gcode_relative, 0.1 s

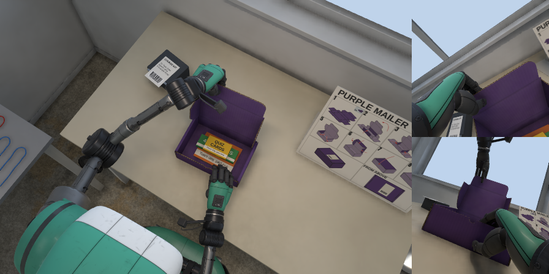R 440 -30 45, 71 40 -58, 63 -1 77, 30, tips 15 25 124, 21 69 125, 4 70 125, -12 70 122, -28 72 109. L 628 46 276, 20 -13 -97, -98 4 -21, 0, tips 15 -38 124, 20 -51 125, 4 -50 125, -13 -49 122, -28 -52 109. Base. Camera 161 -154 1197, 31 17 -93, 45 -89 -1

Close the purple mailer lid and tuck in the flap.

T1 G91 G1 X-0.3 Y-0.1 Z-1.0 A0.0 B0.0 C0.0 S29.0
T2 G91 G1 X-1.5 Y0.4 Z-0.4 A-0.1 B-1.8 C0.1 S0.0
